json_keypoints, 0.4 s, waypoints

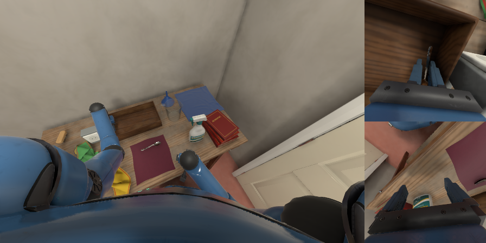R 315 0 88, 31 0 -95, 0 100 0, 94. L 478 566 25, -5 9 -99, -53 84 10, 20. Base. Camera 101 9 790, 55 7 -83, 12 -99 0
{"right": {"points": [278.1, -0.7, 202.0, 315.5, -57.3, 87.8, 315.5, 56.7, 88.1]}, "left": {"points": [484.5, 555.7, 144.4, 467.2, 583.1, 27.1, 488.6, 549.6, 23.0]}, "base": [0.0, 0.0, 0.000]}

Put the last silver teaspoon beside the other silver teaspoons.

{"right": {"points": [278.1, -0.7, 202.0, 315.5, -57.4, 87.8, 315.5, 56.6, 88.1]}, "left": {"points": [483.6, 555.7, 137.6, 466.5, 583.1, 20.3, 487.9, 549.6, 16.2]}, "base": [0.0, -0.1, -0.001]}
